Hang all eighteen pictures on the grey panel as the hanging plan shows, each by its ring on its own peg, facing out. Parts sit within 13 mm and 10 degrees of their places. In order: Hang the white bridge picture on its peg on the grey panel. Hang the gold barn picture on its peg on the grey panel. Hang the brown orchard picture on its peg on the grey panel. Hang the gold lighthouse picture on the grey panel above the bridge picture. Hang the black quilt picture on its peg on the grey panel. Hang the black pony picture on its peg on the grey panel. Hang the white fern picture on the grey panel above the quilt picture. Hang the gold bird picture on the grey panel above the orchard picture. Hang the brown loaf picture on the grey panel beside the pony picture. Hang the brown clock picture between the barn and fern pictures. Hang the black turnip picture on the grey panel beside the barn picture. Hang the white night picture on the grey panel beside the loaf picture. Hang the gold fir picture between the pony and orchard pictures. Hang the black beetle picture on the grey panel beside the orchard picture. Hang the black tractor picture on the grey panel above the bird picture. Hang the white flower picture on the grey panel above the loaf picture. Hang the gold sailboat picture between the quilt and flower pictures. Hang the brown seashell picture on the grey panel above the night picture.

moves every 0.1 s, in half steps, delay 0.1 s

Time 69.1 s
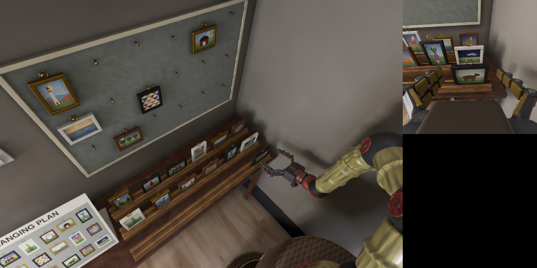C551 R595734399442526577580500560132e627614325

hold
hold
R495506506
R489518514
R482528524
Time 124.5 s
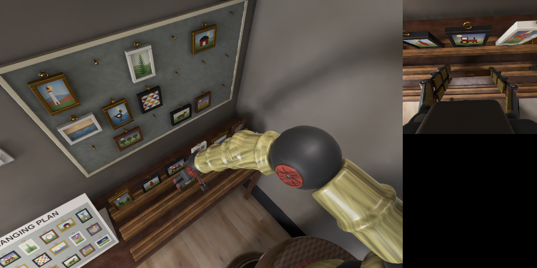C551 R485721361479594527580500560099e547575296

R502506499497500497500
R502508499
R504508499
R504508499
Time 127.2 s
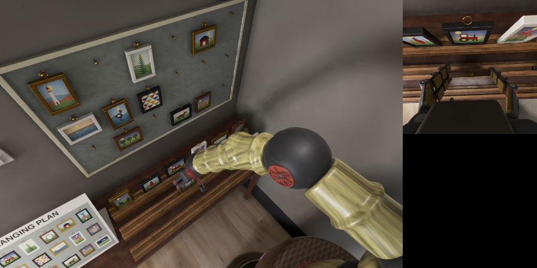C551 R485725361481595526580499560099e545578298

hold
R502502501
hold
R504502499
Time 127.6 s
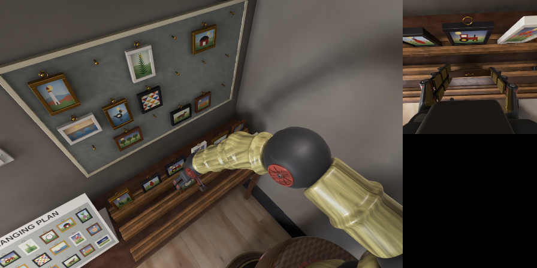C551 R485726362481595526580500560099e545578298

R506502498
R508502498
R510502497
R507502496
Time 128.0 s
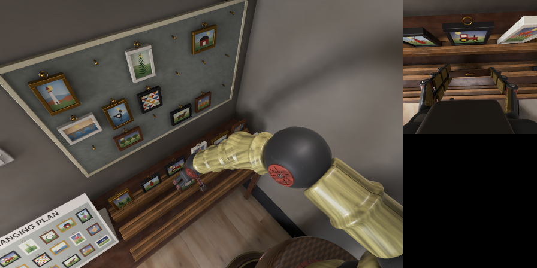C551 R485725362480595526580500560099e545578298

R507502494
hold
R504502493
R502504493
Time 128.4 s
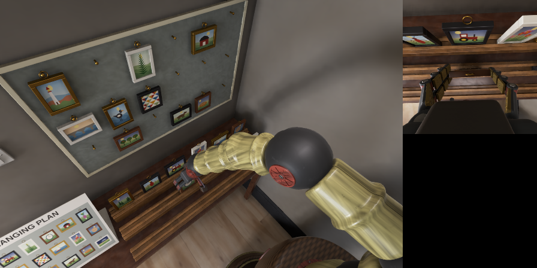C551 R485725361480594527580500561099e545578297

R500504494
R499502496
R497502497
R498504499
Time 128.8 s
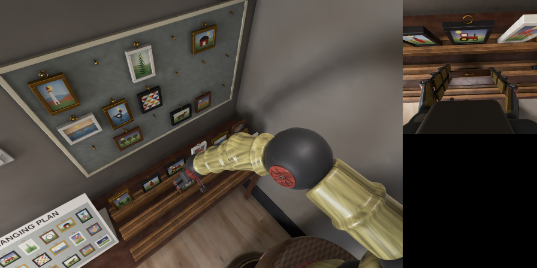C551 R485725361481595526580499560099e545578297

R499504502
R501502504
R503502503
hold
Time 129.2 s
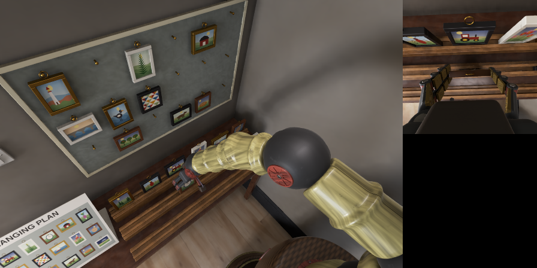C551 R484726361481595526580500560099e544578298

hold
R504500499
hold
R504502499
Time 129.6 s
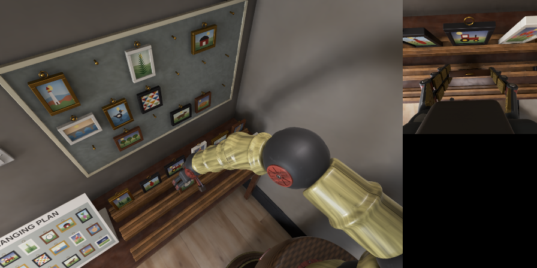C551 R484726361481595526580500560099e544578298

R506502500
R507502502
R507502504
R508502506
hold
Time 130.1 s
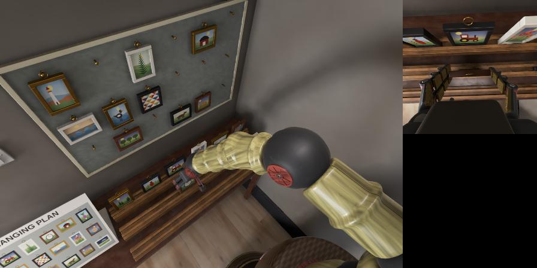C551 R485726362481595526580500560099e544578298

R508502500500502500500
hold
R507502496
R507502496
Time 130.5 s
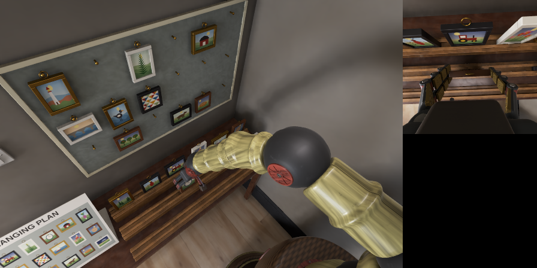C551 R485726362481595526580500560099e545578298

R509502495
R510502493
hold
R506504492
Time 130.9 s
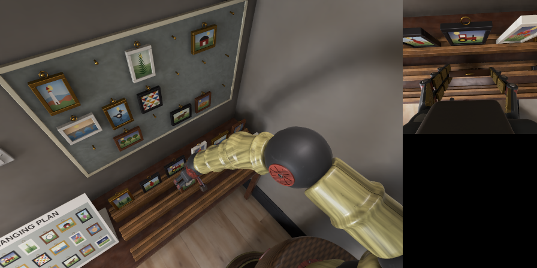C551 R486726362481594527580500560099e545578298

R502504493
hold
R502504493
R502502491
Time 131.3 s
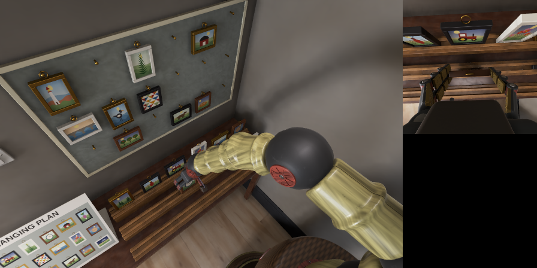C551 R486726361481594527580500559099e545578297

hold
R501504496
hold
R499502496
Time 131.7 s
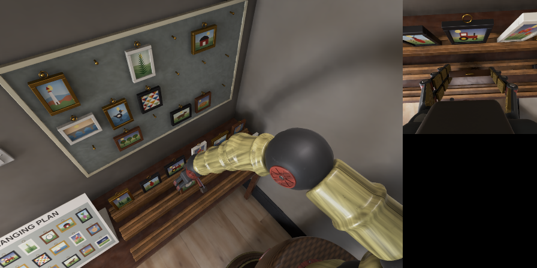C551 R486726361481595526580500560099e545578297

R499502498
R499502498
R500502500
R500502500
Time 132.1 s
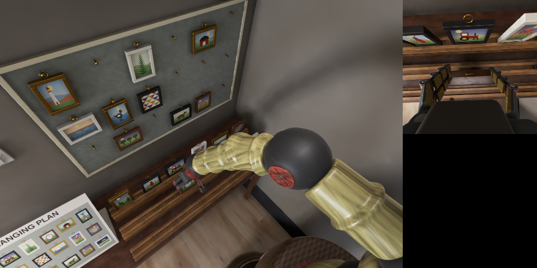C551 R485726361481595526580500560099e545578297

R501502502
R499502504
hold
R501502502
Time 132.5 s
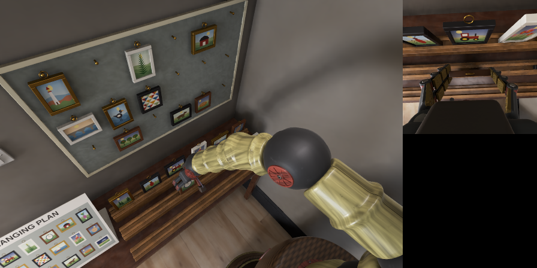C551 R484726361481595525580500560099e544578298

hold
R504500501
R504500501501498502500
hold
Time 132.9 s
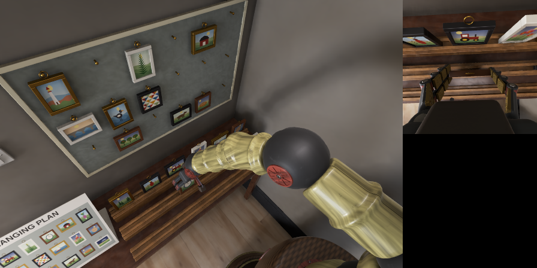C551 R484726361481595526580500560099e544578298

hold
R502502499
R502502501
R501502504
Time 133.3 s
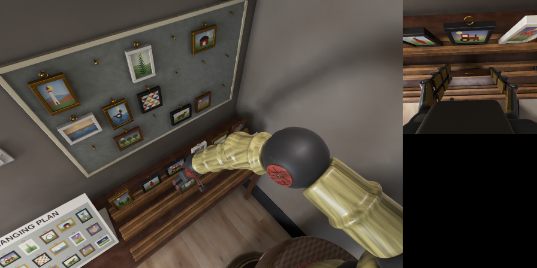C551 R484726361481595525580500560099e544578298

hold
R504500501
hold
R506502498
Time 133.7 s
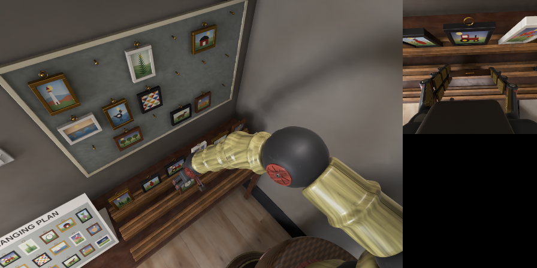C551 R484726362481595525580500560099e544578298

R504502499500502500500
hold
hold
R506502500
R507502502
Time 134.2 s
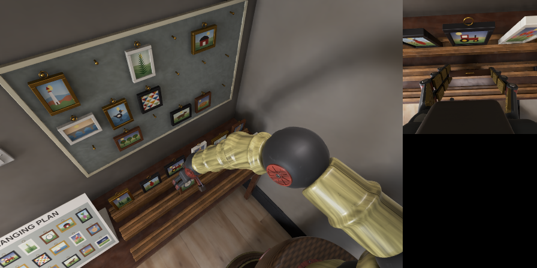C551 R484726362481595526580500560099e544579298

hold
R505502503
R507502502
R507502504
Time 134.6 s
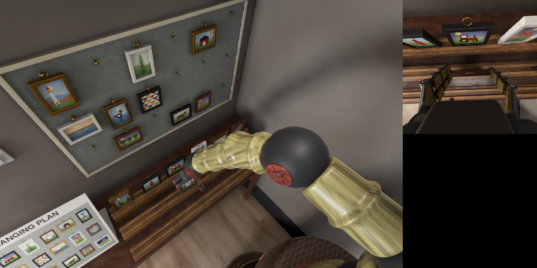C551 R485726362481595526580500560099e544579298

R509502502
hold
hold
R508502498
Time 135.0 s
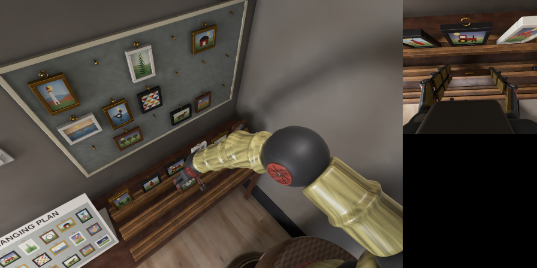C551 R485726363481595526580500560099e545578299

R507502496
R509502495
R509502495
R509502495
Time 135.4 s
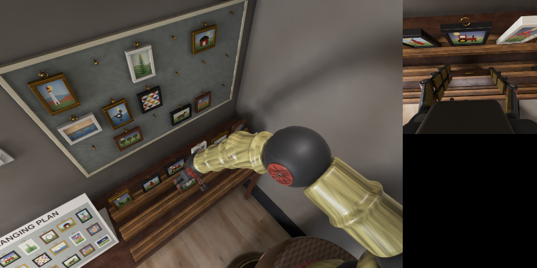C551 R485726362480594526580500560099e545578298

R507504494
R508504493
hold
R506504492
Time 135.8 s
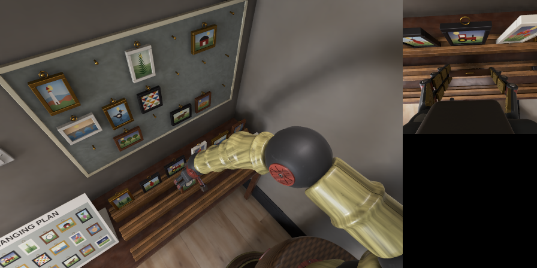C551 R486726362480594527580500560099e545578298

R505504490
R507504489
R506504492
R503504495
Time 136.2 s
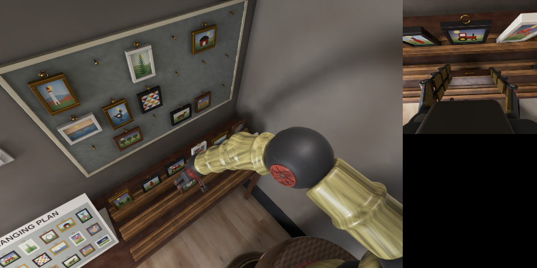C551 R486726361480594527580500560099e546578297

R502504493
hold
R500504494
R500502494
